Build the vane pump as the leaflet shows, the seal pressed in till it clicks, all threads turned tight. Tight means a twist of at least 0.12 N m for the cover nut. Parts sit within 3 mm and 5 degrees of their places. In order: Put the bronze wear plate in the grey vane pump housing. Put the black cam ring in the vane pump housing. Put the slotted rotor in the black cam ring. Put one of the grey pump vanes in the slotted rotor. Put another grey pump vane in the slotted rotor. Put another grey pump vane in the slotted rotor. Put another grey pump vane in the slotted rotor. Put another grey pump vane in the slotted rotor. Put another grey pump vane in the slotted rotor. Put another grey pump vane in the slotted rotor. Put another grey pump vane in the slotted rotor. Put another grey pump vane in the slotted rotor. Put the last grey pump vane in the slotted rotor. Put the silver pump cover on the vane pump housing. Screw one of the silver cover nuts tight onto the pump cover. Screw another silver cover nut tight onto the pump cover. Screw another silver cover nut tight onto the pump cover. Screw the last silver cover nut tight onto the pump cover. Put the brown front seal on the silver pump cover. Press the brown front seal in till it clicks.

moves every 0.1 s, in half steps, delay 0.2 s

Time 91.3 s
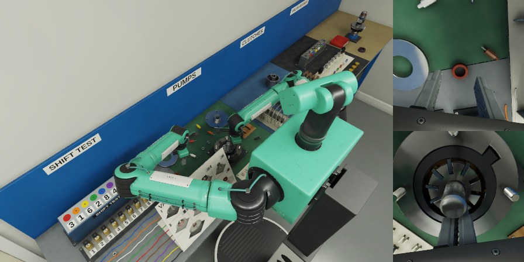C551 R546807471500600500482500598003e624719510 L473787436500600500541500409046e440697358

R501498498500500500513
hold
hold
hold
R503486499
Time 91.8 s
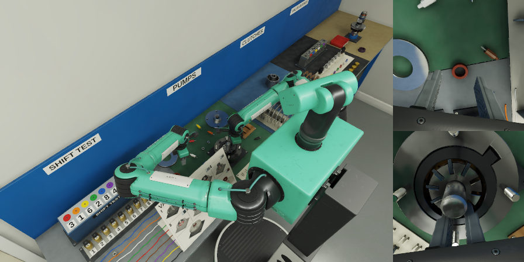C551 R546807471500600500482500598016e624720510 L473787436500600500541500409046e440697358

R503464499
R507448492500506500500
R514446482500514500500
R529460466500526500500
